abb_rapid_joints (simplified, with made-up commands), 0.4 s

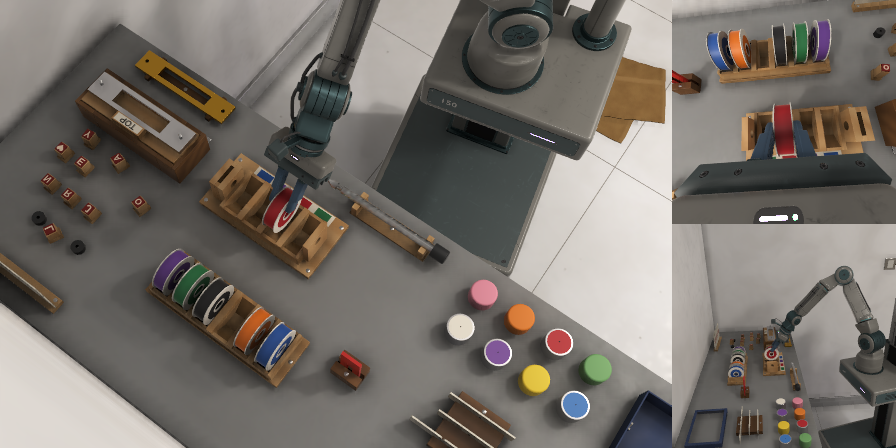R joints 71 30 48 118 -53 12 -152, 546 -256 127, 55 -12 -83, -22 -98 0, 26. Torso joints 467. Camera 1047 51 1437, -35 -14 -93, -40 92 1
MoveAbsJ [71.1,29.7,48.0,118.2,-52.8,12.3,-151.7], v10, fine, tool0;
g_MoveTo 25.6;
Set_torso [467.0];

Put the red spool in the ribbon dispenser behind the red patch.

MoveAbsJ [68.4,30.0,44.3,118.5,-54.5,10.3,-149.9], v40, fine, tool0;
g_MoveTo 0.4;
